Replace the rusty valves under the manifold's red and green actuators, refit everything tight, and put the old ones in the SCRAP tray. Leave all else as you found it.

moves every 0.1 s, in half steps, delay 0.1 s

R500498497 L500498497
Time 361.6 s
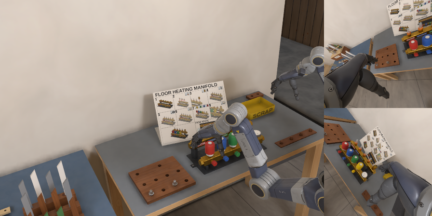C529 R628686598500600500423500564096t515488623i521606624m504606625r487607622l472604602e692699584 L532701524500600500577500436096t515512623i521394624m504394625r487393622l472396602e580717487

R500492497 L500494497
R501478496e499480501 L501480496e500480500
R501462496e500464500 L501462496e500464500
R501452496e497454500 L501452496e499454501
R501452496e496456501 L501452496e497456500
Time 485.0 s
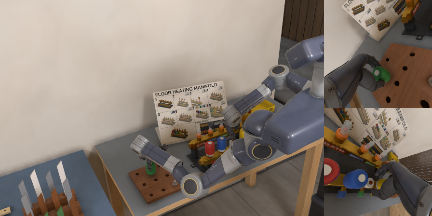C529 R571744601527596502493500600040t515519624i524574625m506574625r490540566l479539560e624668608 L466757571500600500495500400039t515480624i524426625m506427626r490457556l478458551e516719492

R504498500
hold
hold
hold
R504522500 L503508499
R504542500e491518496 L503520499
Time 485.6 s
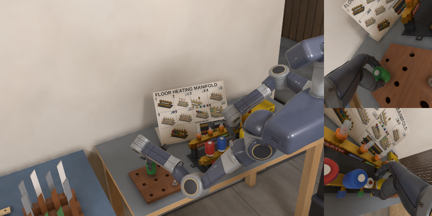C529 R571744602527596502493500600040t515519624i524574625m506574625r490540566l479539560e624668608 L466757571500600500495500400039t515480624i524426625m506427626r490457556l478458551e516719492

R503546499 L502524501e501502503
R503538499500500500500 L502518501
R503522499 L503506499
L505502498
hold
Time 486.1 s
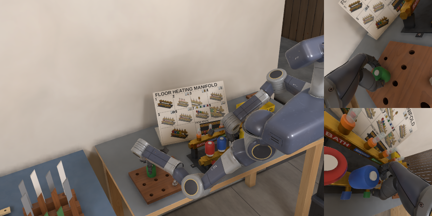C529 R571754602528596502493500600040t515519624i524574625m506574625r490540566l479539560e623673607 L466762571500600500495500400039t515480624i524426625m506427626r490457556l478458551e516720492

R504498500
hold
hold
Rt500505500i500495500m500495500
hold
Ri500495500
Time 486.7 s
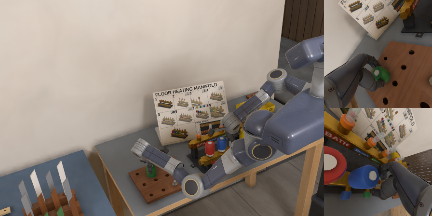C529 R571754602527596502493500600038t515520624i524573625m506573625r490540566l479539560e623673607 L466762571500600500495500400039t515480624i524426625m506427626r490457556l478458551e516720492

Rt500504500i500495500m500495500
Rt500499500i499500500
Rt501505499i499497499m500498499
Rt502519495i499490497m500493497r500500498l500501498
Rt503527492i499486497m500489496r500500497l501500497
R501500498500492500500r500500497l501501497
R501498498500476500500t502526491i498485496m499488495r500500497l501501497
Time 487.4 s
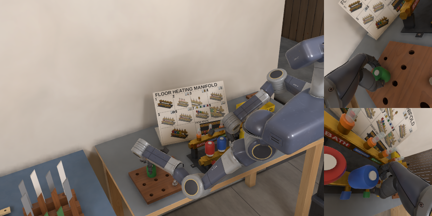C529 R571754602528596502493500600027t515526624i524568625m506567625r490540563l479539557e623673607 L466762571500600500495500400039t515480624i524426625m506427626r490457556l478458551e516720492

R502498496500466500500t503529490i498484495m499486495r500500497
R502500496500464500500t503531488i497483494m499486494r500500497l500500498
R502498496498464499500i497482494r500500497l500500498
R502498496498464499500t504533487i497482494m500486494l500500498
R504498497500466500500t504533487i498481494m500485494r500501498l500501498
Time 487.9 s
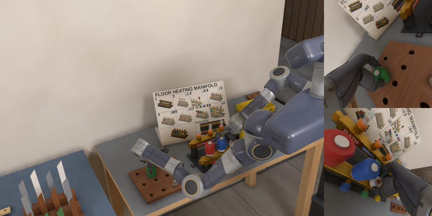C529 R571754601527596509466500594026t514527624i523568625m505566625r490540560l479540554e627670609 L466762571500600500495500400039t515480624i524426625m506427626r490457556l478458551e516720492

R504498497499466502500r500501498l500501498e523480511
R504498497499464502500
R504498497500464500500
R504498497500464500500t504534486r499501499l500501499
R504498497500464500500
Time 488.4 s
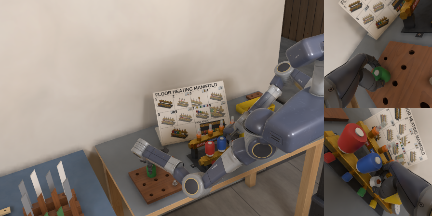C529 R571754602522596517437500578026t514527624i524568625m505566625r491541557l478541551e633666612 L466762571500600500495500400039t515480624i524426625m506427626r490457556l478458551e517719492

R504498497500474500500e518488504
R504498497500488500500r500502499
hold
hold
hold
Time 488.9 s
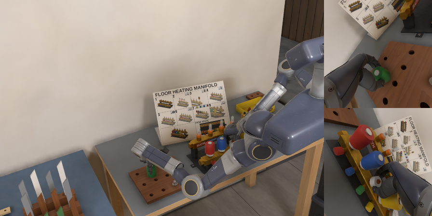C529 R571754602518596522423500564025t514527624i524568625m505566625r490543556l478542551e638664613 L466762571500600500495500400039t515480624i524426625m506427626r490457556l478458551e516721492

Rt502518495i498490497m501492497
Rt500499500i500499500m500499500
Rt500498500i500501500m500501500
Rt500498500i500502500m499502500
R503500499t500497500i500503500m500503500
Rt500494500i500505500m500505500r500499502l500499501
Rt501496500m501506500r500496504l501497503
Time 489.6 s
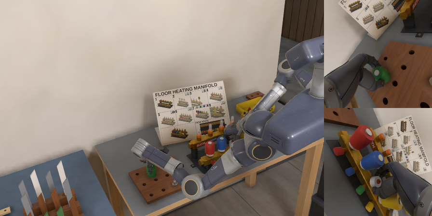C529 R571753601518596521423500564032t514524624i524572626m505569625r490543555l478542551e638664613 L466762571500600500495500400039t515480624i524426625m506427626r490457556l478458551e516721492

Ri499500500m501503500r500499505l500499504
R506498496500506500500t501500500m501500500r500499503l500499503
R515498492501518498500r500501505l501499505
R508500488504528497500
R487500485504530495500l501500504e444518478
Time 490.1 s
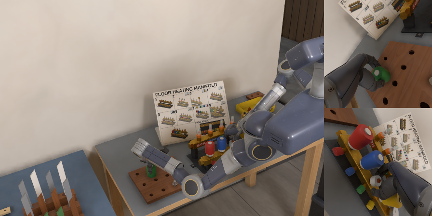C529 R572753601520596520427500569040t515520624i524575626m506574625r490541561l478539556e637665613 L466762571500600500495500400039t515480624i524426625m506427626r490457556l478458551e516721492

R475500492503530495500r500500502e441516474
R474500512503528495500i500497499l500500501e455512478
R493500528503522495500i500499499m501497499r500499501e484506492
R518498533m500499500r500499501
R537498524502504501500i500501500
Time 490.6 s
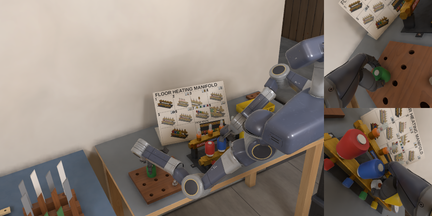C529 R568754602529594517448501585039t516519624i523572625m506573625r490541565l479539560e626668609 L466762571500600500495500400039t515480624i524426625m506427626r490457556l478458551e517720492

R544498510t497505500i500501501m500501500
R532498489t498506500
R511500468t500502500 Lt503461485i497521494m500520493
R487500463
R466498473e466506484
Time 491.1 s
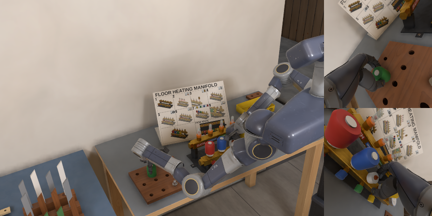C529 R576753602529594517449500586038t515521624i523575626m506574625r490540566l479539560e630668611 L466762571500600500495500400039t515480624i524426625m506427626r490457556l478458551e517720492

R461498488i501494499e469502485
R471500510i501494499m500498500e487502494
R492500527i500498500m500497500e507498503
R519498535i500501500m500499500e526494515
R538498527t499501500i500501500e534490516 Le498498504
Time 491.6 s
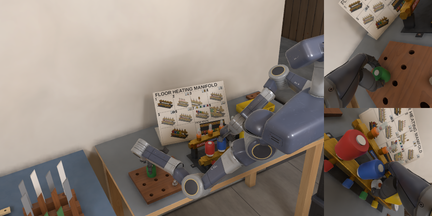C529 R568754602529594517449501586040t517518625i524572625m506573626r490540566l479539560e627668609 L466762571500600500495500400039t515480624i523426625m506427626r490457556l478458551e517720492

R546500511
R533500487t497506499
R511498468t499502500
R487498463
R466498473i500498500
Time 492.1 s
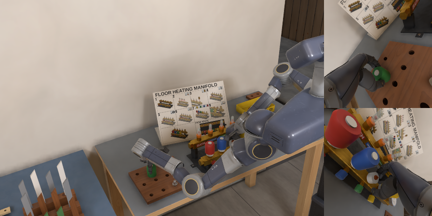C529 R576753602529594517449500586038t515521624i524575626m506573625r490540566l479539560e630668611 L466762571500600500495500400039t515480624i523426625m506427626r490457556l478458551e517720492

R461500488
R471500510i500494500e487500494
R492498527i500498500e505492503
R519498535i500500499e524492514
R538498527t500501500i500501500e534492516 Le498498504
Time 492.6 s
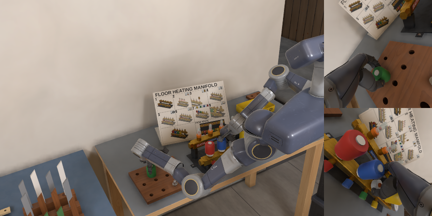C529 R568753602529594517449501586039t515519625i524572626m506574625r490540566l479539560e626668609 L466762571500600500495500400039t515480624i523426625m506427626r490457556l478458551e517720492

R546500511t498505499e531490515
R533500487t498506499
R511498468
R487500463t499500500
R466498473t500499500
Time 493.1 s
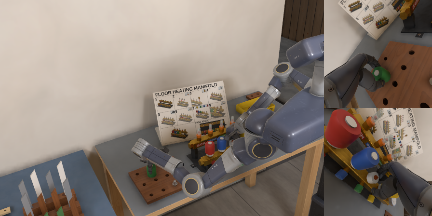C529 R576753602529594517449500586038t515521624i524575626m506573625r490540566l479539560e630667611 L466762571500600500495500400039t515480624i523426625m506427626r490457556l478458551e517719492

R461498488i500494499
R471500510i500494499
R492500527i500499499e505494503 Le498500504
R519498535i500501500e523490511
R536498526e532490516 Le496502503
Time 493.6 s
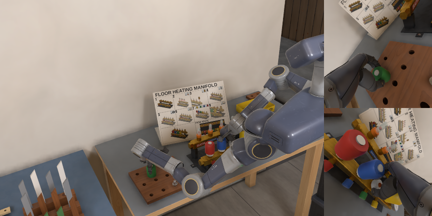C529 R568753602530594517449501586039t515519624i524572625m506574625r490540566l479539560e626669609 L466762571500600500495500400039t515480624i523426625m506427626r490457556l478458551e517720492

R546498511t497505500e532490516
R533498487t498507500
R512500466t500503500
R487498463t501500500
R466498473t500499500i500498500
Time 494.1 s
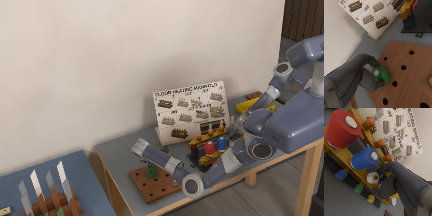C529 R576753602529594517449500586038t515521625i524575626m506573625r490540566l479539560e630667611 L466762571500600500495500400039t515480624i523426625m506427626r490457556l478458551e517720492

R460500490t500499500i500493500
R471500510e487502494
R485498522i500498500e500494500
Ri500501500
R502498505
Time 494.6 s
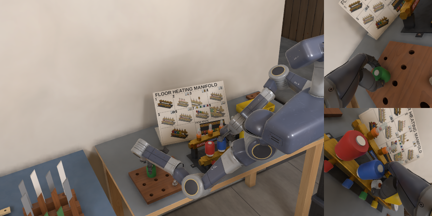C529 R568753602530594517449501586039t515519625i523572626m506573625r490540566l479539560e625669608 L466762571500600500495500400039t515480624i523426625m506427626r490457556l478458551e517720492

hold
Rt499504500
R511500510
R527500522502498501500t499505499
R540500523t498506499
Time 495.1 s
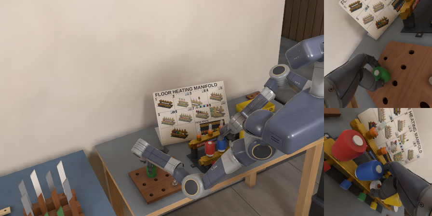C529 R568753603529594517449501586042t517516625i524573626m506573625r490540566l479539560e626668609 L466762571500600500495500400039t515480624i523426625m506427626r490457556l478458551e517720492

R546500511t496508499
R532498489t497509499e511492505
R509498467t500501500 Le497500501
R487500463t501498500
R468500474e466508484
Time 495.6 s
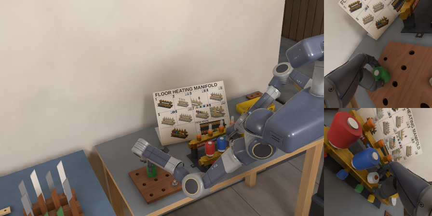C529 R575753602529594518449499586037t514523624i523576626m506573625r490540566l479539560e631667611 L466762571500600500495500400039t515480624i523426625m506427626r490457556l478458551e517719492

R460498490t501498500i501495499
R470498512i501495499
R493498528
R519500534i500501500
R538500527
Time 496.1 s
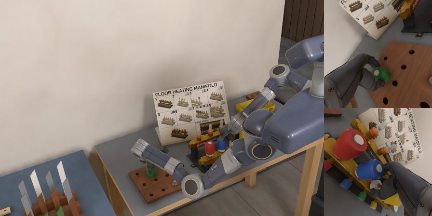C529 R569753603529594517448500586041t518517625i524572625m506573625r490540566l479539560e626668609 L466762571500600500495500400039t515480624i523426625m506427626r490457556l478458551e517720492

R546500511t496506500e527488513 Le498500504
R532498489t497507500
R511498468t499502500
R487498463
R468500474t501499500i500499500
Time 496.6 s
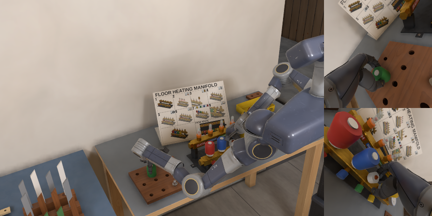C529 R575753602529594518449499586039t514521625i524577626m506573625r490540566l479539560e631667611 L466762571500600500495500400039t515480624i523426625m506427626r490457556l478458551e516720492

R462500491i500494500
R470498512i500494500
R493498528i500499500e507492503
R519500534
R538498527
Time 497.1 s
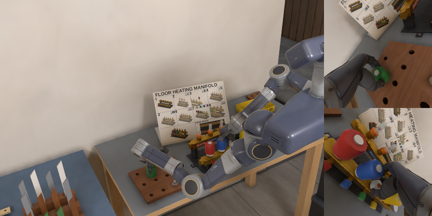C529 R569753603529594517448500585041t517517625i524572626m506573625r490540566l479539560e626668609 L466762571500600500495500400039t515480624i523426625m506427626r490457556l478458551e517720492

R546500511t497506499
R532500489t497507499
R511498468t499502500
R486498464e468504484
R466498473
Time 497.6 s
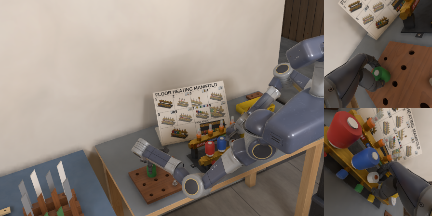C529 R575753602529594518449499586039t514521624i524577626m506573625r490540566l479539560e631668611 L466762571500600500495500400039t515480624i523426625m506427626r490457556l478458551e516720492

R462498491i500495499
R472498513i500495499
R493498528i500499500
R519500534
R538500527e532488516
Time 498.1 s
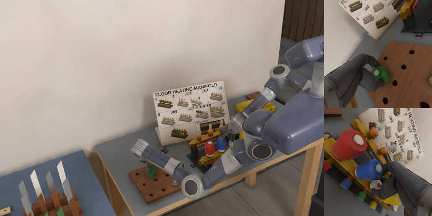C529 R569753603529594517448500586041t516517625i524573625m506573625r490540566l479539560e626669609 L466762571500600500495500400039t515480624i523426625m506427626r490457556l478458551e516720491

R545500513t498506499
R532498489t499507499
R511498468t500502500
R487498463t500499500
R468500474t500499500
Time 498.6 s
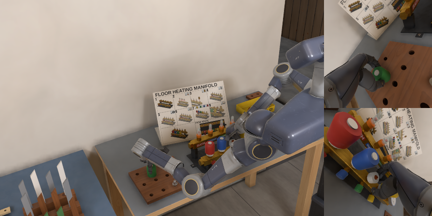C529 R575753602529594518449499586038t515521624i524576626m506573625r490540566l479539560e631667611 L466762571500600500495500400039t515480624i523426625m506427626r490457556l478458551e516720492

R463500489e471506486
R472500513i500495499e487500494
R492498530i500499500e507494503
R519498534e523494511
R538498527e532492516
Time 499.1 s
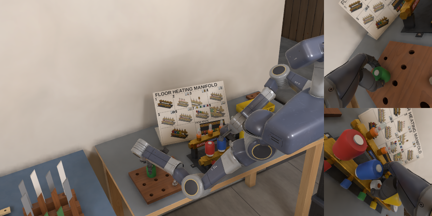C529 R569753603529594517448500586042t517516625i524573625m506573625r490540566l479539560e626668609 L466762571500600500495500400039t515480624i523426625m506427626r490457556l478458551e517720492

R545500513t497506500
R532500489t497507500
R512500466t499502500
R487498463
R466498473t501499500
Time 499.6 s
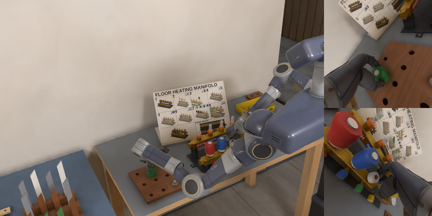C529 R575753602529594518449499586039t514521625i523576626m506573625r490540566l479539560e631668611 L466762571500600500495500400039t515480624i523426625m506427626r490457556l478458551e516720492

R467498482e468504483
R483498490i500495499
Ri500499500
Rm501496499
hold
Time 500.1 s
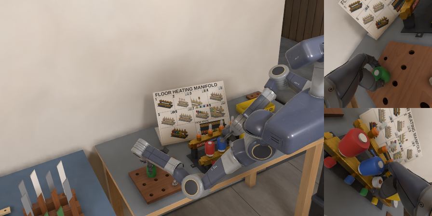C529 R570753599529594518449500586039t515521625i524573625m506576626r490540566l479539560e625669608 L466762571500600500495500400039t515480624i523426625m506427626r490457556l478458551e516720492

R497498505m500495499 Lt502461485m500519494
R490498517
R498500528m500496499
R519500534m500500499
R536498526500500500500m500502500e531486515
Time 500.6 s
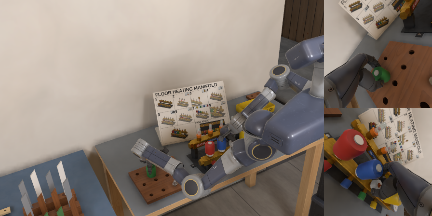C529 R569753602529594517448500586040t516517625i524573626m506571625r490540566l479539560e626669609 L466762571500600500495500400039t513479624i523426625m506426626r490457556l478458551e516720491

R544498510t497505499
R533498487t497506499
R512500466t499502500 Lt505461485m500520493
R486498464
R466498473t501499500
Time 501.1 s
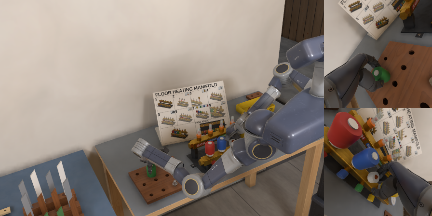C529 R575753601529594518449500586039t514521624i523577626m506573625r490540566l479539560e631667611 L466762571500600500495500400039t513479624i523426625m507426626r490457556l478458551e516720492

R463500489i500494499
R471500510i500494499 Lt506461485
R492498527i500499500m500497500e507492503
R519498534m500499500e522488510
R536498526
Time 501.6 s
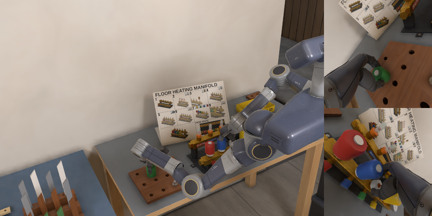C529 R569753602529594517448500585040t517517625i524572625m506573625r490540566l479539560e626669609 L466762571500600500495500400039t514480624i523426625m507426626r490457556l478458551e517720492

R546498511t497505500
R535498488t497506500
R511500468t499502500
R486500464
R465500472e462508482
